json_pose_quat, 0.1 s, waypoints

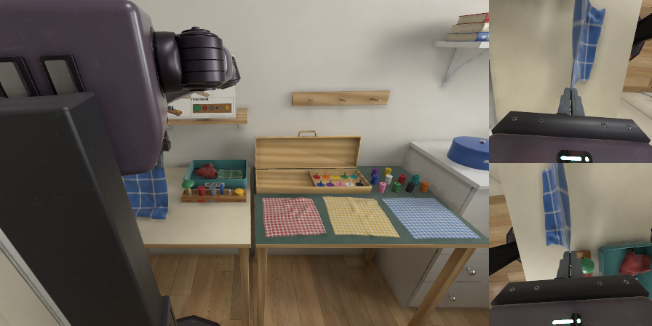R 482 -29 1017, 5 13 -99, 96 -27 2, 2. L 547 215 1018, -2 -15 -99, -97 25 -2, 2. Base. Camera -431 -200 1482, 86 -19 -48, -23 -97 -2
{"right": {"position": [0.482, -0.029, 1.017], "rotation": [0.037, -0.793, -0.605, -0.062], "gripper": 0.002}, "left": {"position": [0.547, 0.215, 1.018], "rotation": [0.053, 0.609, -0.790, 0.051], "gripper": 0.002}, "base": [0.000, 0.000, 0.000]}

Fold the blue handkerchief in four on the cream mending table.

{"right": {"position": [0.501, -0.035, 1.002], "rotation": [0.044, -0.792, -0.606, -0.060], "gripper": 0.000}, "left": {"position": [0.566, 0.210, 1.005], "rotation": [0.052, 0.609, -0.790, 0.043], "gripper": 0.004}}
